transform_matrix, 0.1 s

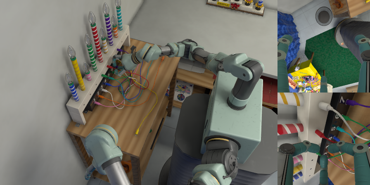R 608 -275 156, 75 4 -66, -63 37 -68, 20, tips 0 -18 133, 16 9 132, -15 9 132. L 400 332 363, 0 0 -100, 0 -100 0, 142, tips 0 82 147, 71 -41 147, -71 -41 147. Base. Camera 192 618 1303, 18 -55 -82, -96 -27 -3
right matrix: -0.219 -0.629 0.746 0.608 -0.927 0.372 0.041 -0.275 -0.303 -0.683 -0.665 0.156; gripper: 0.020; thumb: 0.000 -0.018 0.133; index: 0.016 0.009 0.132; middle: -0.015 0.009 0.132
left matrix: 1.000 0.000 -0.002 0.400 0.000 -1.000 0.000 0.332 -0.002 0.000 -1.000 0.363; gripper: 0.142; thumb: 0.000 0.082 0.147; index: 0.071 -0.041 0.147; middle: -0.071 -0.041 0.147
base: 0.000 0.000 0.000

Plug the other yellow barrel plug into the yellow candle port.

right matrix: -0.396 -0.590 0.703 0.578 -0.723 0.673 0.157 -0.250 -0.566 -0.446 -0.693 0.163; index: 0.016 0.009 0.133
left matrix: 1.000 0.000 -0.003 0.400 0.000 -1.000 0.001 0.332 -0.003 -0.001 -1.000 0.363
